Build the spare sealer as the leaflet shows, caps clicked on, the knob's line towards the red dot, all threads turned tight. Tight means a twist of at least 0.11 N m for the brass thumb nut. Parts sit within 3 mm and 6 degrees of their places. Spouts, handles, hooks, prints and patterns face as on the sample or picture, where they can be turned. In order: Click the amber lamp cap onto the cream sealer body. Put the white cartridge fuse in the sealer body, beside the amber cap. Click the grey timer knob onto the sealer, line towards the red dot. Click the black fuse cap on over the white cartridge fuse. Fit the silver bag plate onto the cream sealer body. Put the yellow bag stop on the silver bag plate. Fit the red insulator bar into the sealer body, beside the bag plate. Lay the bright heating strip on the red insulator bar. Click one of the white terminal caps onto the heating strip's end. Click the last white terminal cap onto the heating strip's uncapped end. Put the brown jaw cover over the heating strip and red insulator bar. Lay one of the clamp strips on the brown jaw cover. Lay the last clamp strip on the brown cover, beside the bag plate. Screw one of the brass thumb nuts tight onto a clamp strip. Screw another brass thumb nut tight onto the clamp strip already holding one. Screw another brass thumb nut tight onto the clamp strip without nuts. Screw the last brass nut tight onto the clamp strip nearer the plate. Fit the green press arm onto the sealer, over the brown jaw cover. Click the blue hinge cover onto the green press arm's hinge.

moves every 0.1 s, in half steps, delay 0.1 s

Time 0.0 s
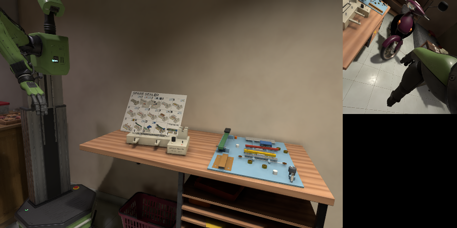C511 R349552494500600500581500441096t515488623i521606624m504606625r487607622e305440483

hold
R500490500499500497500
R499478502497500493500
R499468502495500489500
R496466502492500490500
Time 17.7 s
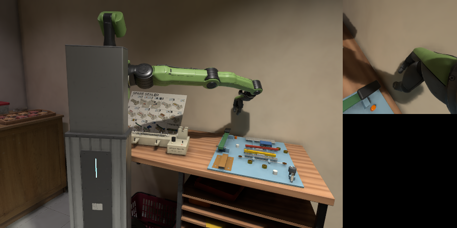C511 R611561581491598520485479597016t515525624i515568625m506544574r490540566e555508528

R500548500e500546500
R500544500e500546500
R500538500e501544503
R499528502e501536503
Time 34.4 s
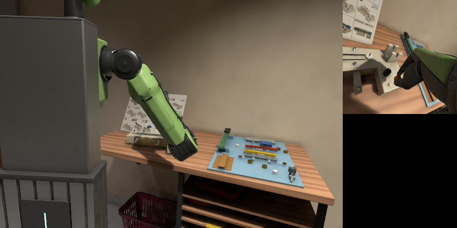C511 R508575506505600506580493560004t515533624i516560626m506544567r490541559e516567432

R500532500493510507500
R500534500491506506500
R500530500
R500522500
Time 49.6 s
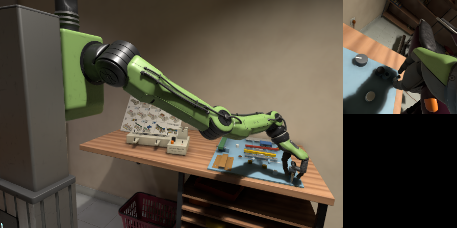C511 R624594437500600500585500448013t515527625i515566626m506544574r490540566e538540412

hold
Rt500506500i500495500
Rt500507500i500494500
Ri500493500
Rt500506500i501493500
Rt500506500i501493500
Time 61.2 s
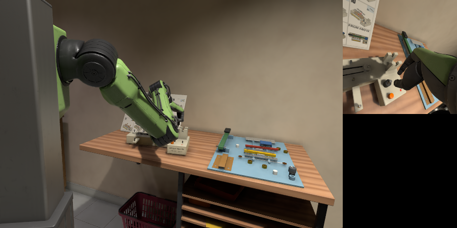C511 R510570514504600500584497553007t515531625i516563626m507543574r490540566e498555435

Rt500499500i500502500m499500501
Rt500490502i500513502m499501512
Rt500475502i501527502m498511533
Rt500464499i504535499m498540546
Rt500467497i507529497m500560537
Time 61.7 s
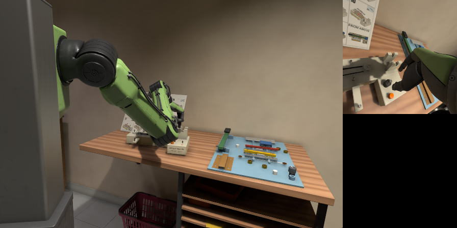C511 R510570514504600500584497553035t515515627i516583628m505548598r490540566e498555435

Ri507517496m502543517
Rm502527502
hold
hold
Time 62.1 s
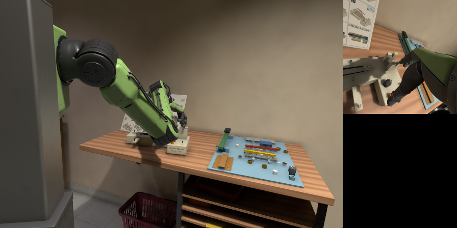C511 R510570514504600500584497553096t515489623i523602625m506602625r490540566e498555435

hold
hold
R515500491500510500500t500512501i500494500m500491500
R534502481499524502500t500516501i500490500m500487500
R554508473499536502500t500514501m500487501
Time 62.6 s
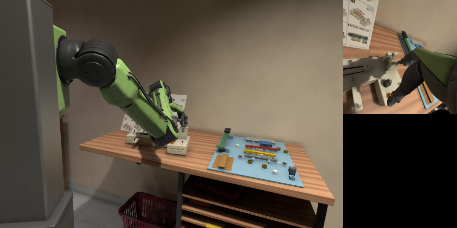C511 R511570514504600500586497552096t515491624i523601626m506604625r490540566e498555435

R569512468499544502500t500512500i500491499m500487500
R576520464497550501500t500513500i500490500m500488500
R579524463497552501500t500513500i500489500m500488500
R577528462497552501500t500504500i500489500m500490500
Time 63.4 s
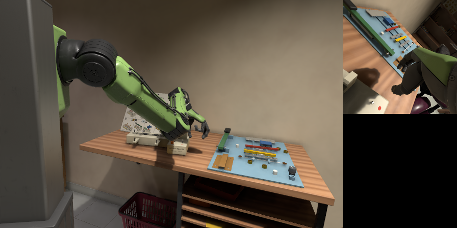C511 R540579500501600496599498486049t515515625i523580626m506578625r490540566e507548433

R575526456499552497500t501507499i500496499m500496499r500500498
R570526455499548497500t500502500i500499500m500499500r499500500
R564522458501544496500t500506499i500497499m500497499r500500499
R549518465502536497500t500498500i501500500m500501500r500500501
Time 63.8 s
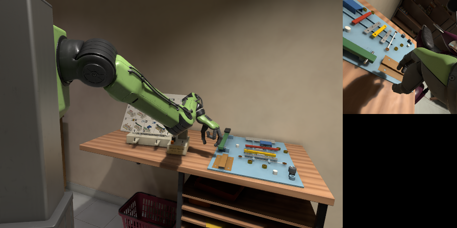C511 R555584491501600495587497451040t515520624i523575625m506574625r490540565e510543435

R536512474502528497500t500498500
R520504484
R507500493
R499500497500500500500
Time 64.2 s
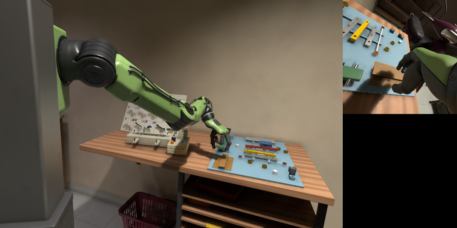C511 R564587486501600496576496435041t515519624i524575625m506575625r490540566e511540437

R498500499
hold
B500500499
B504500495
B512500488
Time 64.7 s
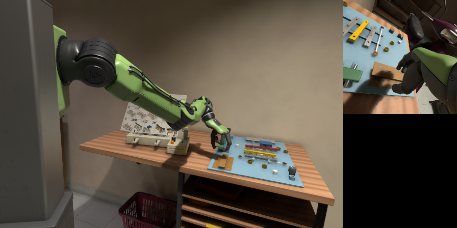C511 R564587485501600495575496435041t515519624i524575625m506575625r490540566e511540437

B522500482
B530500478
R499502504 B538500473
B546499465
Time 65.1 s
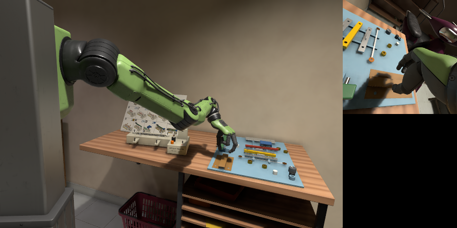C511 R571587483501600495571496430041t515519624i524575625m506575625r490540566e515540438

R501500498 B554499457
B560499450
B564498445
B567498438
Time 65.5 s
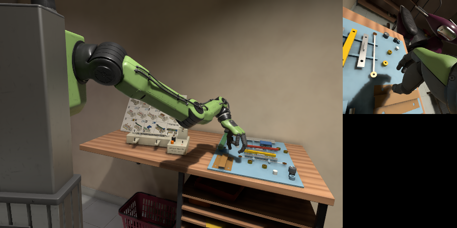C511 R583587483501600495561496421041t515519624i524575625m506575625r490540566e522540446

R501500498 B570497434
R501500498500500500500 B573497431
B574496430
R500502500 B573496430
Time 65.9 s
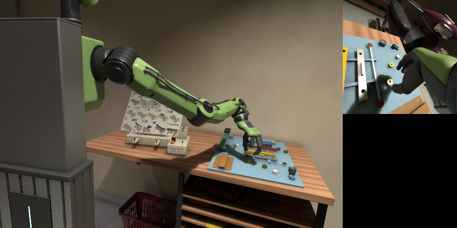C511 R601587478500600495545496411042t515519624i524575625m506575625r490540566e534540453

B571496431
B568496435
B565497439
B559497444
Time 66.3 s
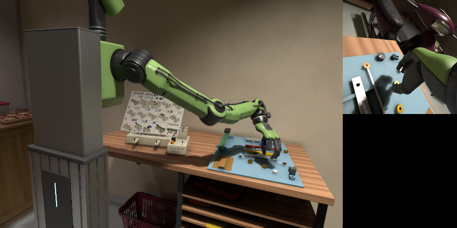C511 R617587469499600495527496404042t515519624i524575625m506575625r490540566e547540458

B553498449
R498498499 B547498454
B540498462
B531499470
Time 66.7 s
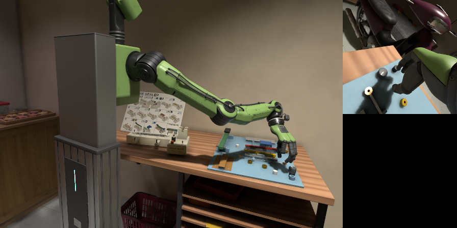C511 R629587461498600495512496401042t515519624i524575625m506575625r490540566e558540460

B522499480
R497498501 B513499488
R497498501
hold
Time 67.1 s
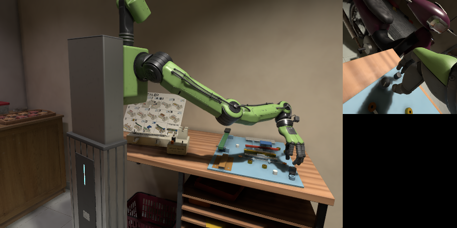C511 R634587457497600495506496400042t515519624i524575625m506575625r490540566e563540460

hold
hold
hold
hold
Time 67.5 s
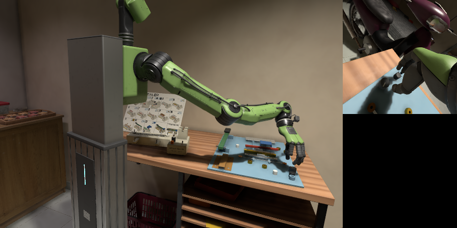C511 R634587457498600496506496400042t515519624i524575625m506575625r490540566e563540460

hold
hold
hold
hold
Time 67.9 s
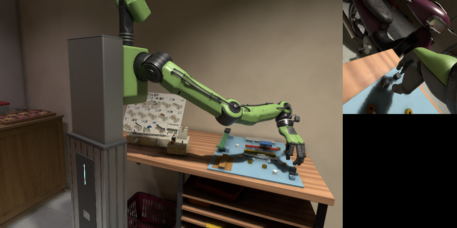C511 R634587456498600496505496400042t515519624i524575625m506575625r490540566e563540460

R507512507503490499500 B500500500
R517528514504480498500
R520540518506478499500
R518542517506480499500
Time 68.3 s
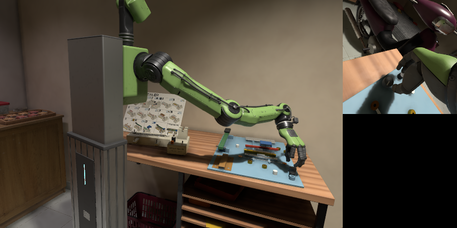C511 R636591458499600497514497401042t515519624i524575625m506575625r490540566e562541461

R511538512504488498500
R504530505
R500516500501500498500
hold
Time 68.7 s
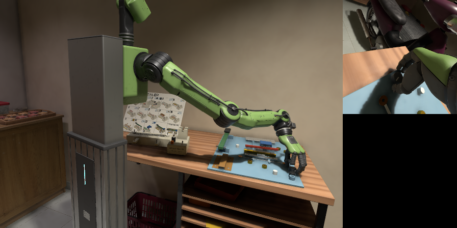C511 R638598460500600500521500402042t515519624i524575625m506575625r490540566e561542462

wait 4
R501498503
hold
hold
hold
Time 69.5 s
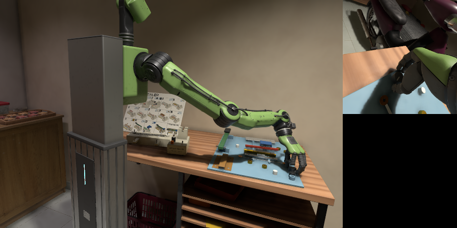C511 R638598460500600500521500402042t515519624i524575625m506575625r490540566e561542463

Rt500505500i500496500m500496500
hold
Ri500496500m500496500
Rt500504500i500496500m500496500
Ri500496500m500496500
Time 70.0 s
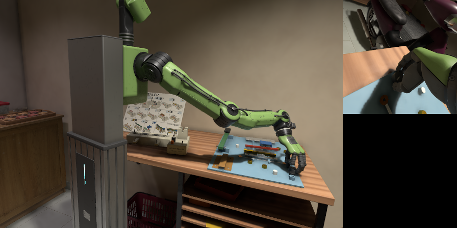C511 R638598460500600500521500402033t515523624i524571625m506571625r490540566e561542463

Rt500503500i500496500m500496500
Rt500503500i500496500m500496500
Rt500504500i500496500m500496500
Rt500499500i499500500m500499500
Rt500504499i499499500
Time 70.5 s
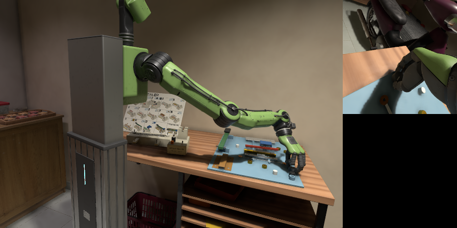C511 R638598460500600500521500402025t515526624i524566625m506566625r490540566e561542463

Rt501509498i499497499m500498499r500500497
hold
Ri500495499m500496499r500500497
Rt500508498r500500497
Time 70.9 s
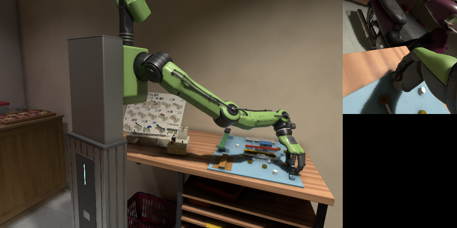C511 R638598460500600500521500402024t515527624i524566625m506566625r490540564e561542463

hold
Ri499496499r500500497
hold
R500496500r500501497
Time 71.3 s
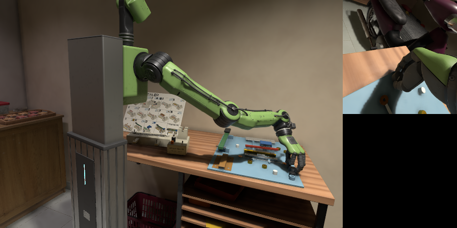C511 R638598460500600500521500402024t515527624i524566625m506566625r490540560e561542463

R500488500e500490500
R500478500e500476500
R500466500r500501498e500464500
R498456499e500458500
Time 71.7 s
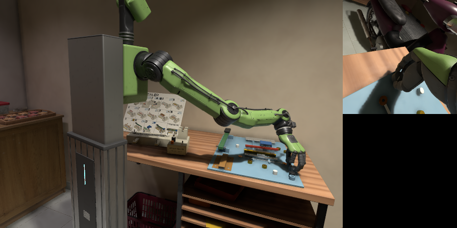C511 R638596460500600500521500402024t515527624i524566625m506566625r490541558e561540463

R500446500e501454498
R500446500e501454498
R499450502e501456498
R497454501e500456500
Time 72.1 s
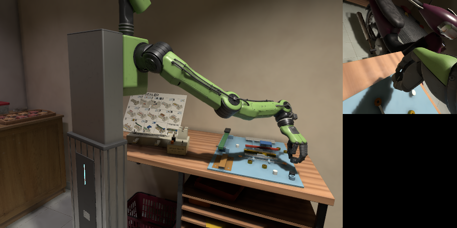C511 R638586460500600500521500402024t515527624i524566625m506566625r490542556e561531462

R498456499e500456500
R498456499e500456500
R500456500e500456500
R500458500e500456500
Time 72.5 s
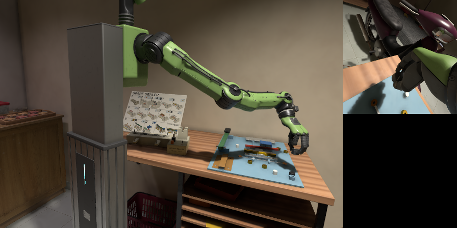C511 R638576460500600500521500402024t515527624i524566625m506566625r490542556e561522462

R500458500e500456500
R499456502e500456500
R499452502e500456500
R498454499e500456500
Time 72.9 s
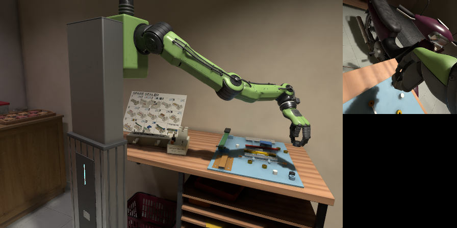C511 R638567460500600500521500402024t515527624i524566625m506566625r490542556e561513462

R498454499e500454500
R498454499e500454500
R500452500e500454500
R500458500e500456500
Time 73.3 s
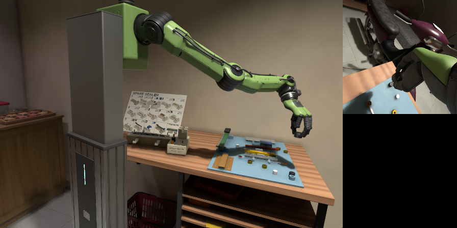C511 R638557460500600500521500402024t515527624i524566625m506566625r490542556e561503462

R500466500e499458502
R499478502e499470502
R499488502e499484502
hold
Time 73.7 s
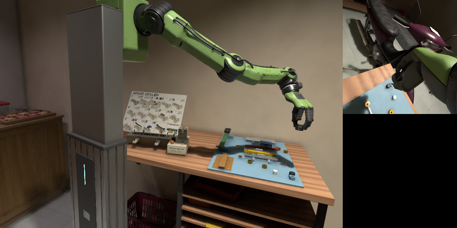C511 R638550460500600500521500402024t515527624i524566625m506566625r490542556e561495463

hold
hold
hold
R489502505494490501500
R477508513490478501500
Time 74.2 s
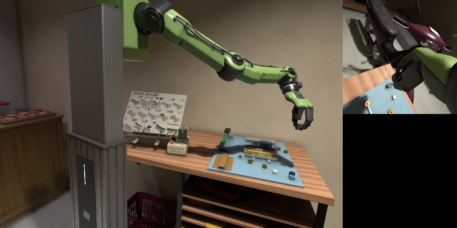C511 R638550460500600500521500402024t515527624i524566625m506566625r490542556e561494463

R458516520484464502500
R442520522483456503500t501507499m500495498r500501500
R428524522482450505500
R421524522485448505500
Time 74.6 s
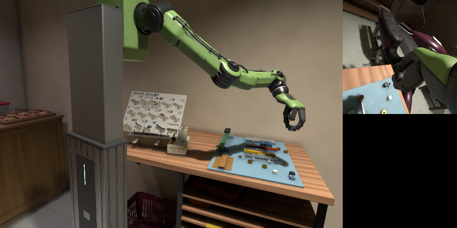C511 R630553463500600490543491410024t515527624i524566625m506566625r490542556e554503454

R417524520488446504500
R417522520491446503500
R420520519492446504500
R420518519494446506500
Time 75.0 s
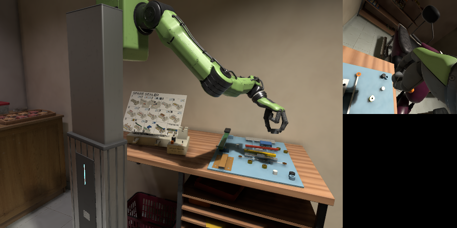C511 R613558466503598481573485434024t515527624i524566625m506565625r490543556e542508438

R419518518496446507500
R417518517497446508500
R415518516499446509500
R414516515500448512500
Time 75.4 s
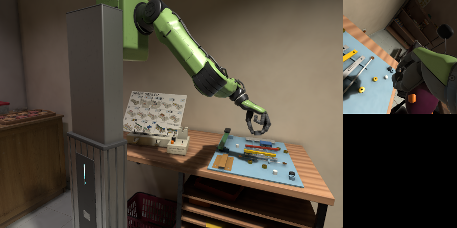C511 R597561469507597479594486467024t515527624i524566625m506565625r490543556e533506423

R412516514498448513500
R413516512498446513500
R413516512500446514500
R411514511502448516500
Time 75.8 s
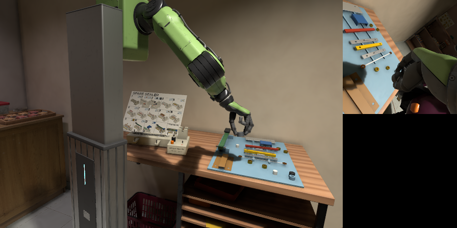C511 R579564472507598480600494505024t515527624i524566625m506565625r490543556e528498411

R412514509502448516500
R412514507502448516500
R412512507503448517500
R411510504503448517500
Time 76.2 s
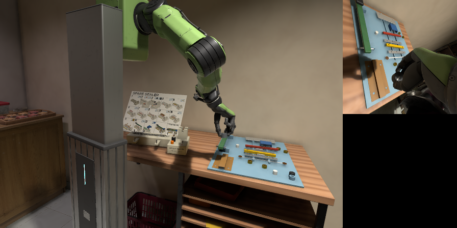C511 R561566474503598483591504542024t515527624i524566625m506565625r490543556e526489404

R413508501505448515500
R415506499505448515500
R418504497506450513500
R425502494507454512500
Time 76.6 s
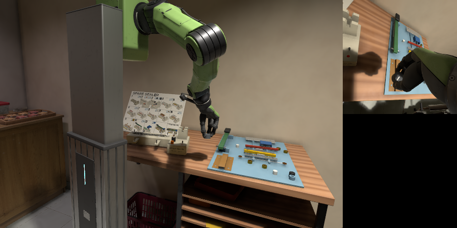C511 R543568475499599486568511573024t515527624i524566625m506565625r490543556e525481399

R438500495508464510500
R453498495507472507500
R475498498504484505500
hold
